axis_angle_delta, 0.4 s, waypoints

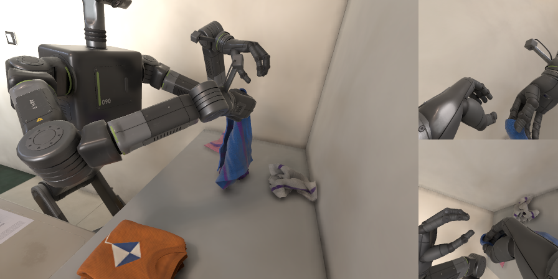R 494 92 1165, -50 86 5, 78 48 -40, 0, tips 16 43 122, 20 57 125, 4 57 124, -12 53 122, -27 54 109. L 527 118 1222, 55 -15 -82, -79 21 -57, 29, tips 15 -25 124, 21 -69 126, 3 -70 126, -13 -70 122, -27 -72 109. Base. Camera 715 -563 1304, -38 83 -40, 89 45 9

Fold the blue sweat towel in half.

right position: 0.0 -0.2 0.0; gripper: 0.0; thumb: 0.2 1.5 -0.7; index: 0.0 -1.1 -0.4; middle: 0.1 -0.4 -0.2; ring: 0.0 0.0 0.0; little: 0.0 0.1 0.0
left position: 0.0 0.7 0.5; gripper: 3.4; thumb: 0.0 0.3 0.0; index: 0.0 -0.2 0.0; middle: 0.1 -0.2 0.0; ring: 0.0 -0.2 0.0; little: 0.0 -0.1 0.0
base: 0.0 0.0 0.0
